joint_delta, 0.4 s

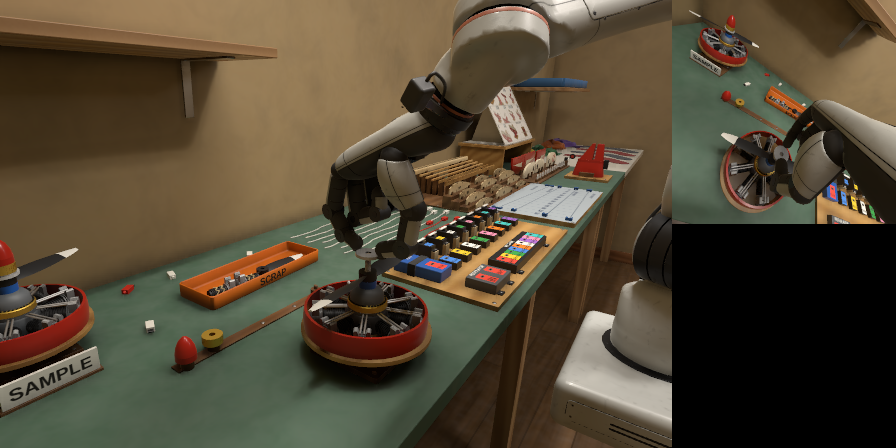R joints -61 -4 109 -59 76 59, 398 377 131, 0 -1 -100, 100 -10 0, 13, tips 25 42 155, 25 88 157, 9 64 89, -14 61 80, -31 59 72. Torso joints 327. Base. Camera 111 821 334, 59 -76 -29, -79 -62 1

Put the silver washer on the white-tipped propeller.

R500499506500494506487t501506498i501494498r500500500l501499500
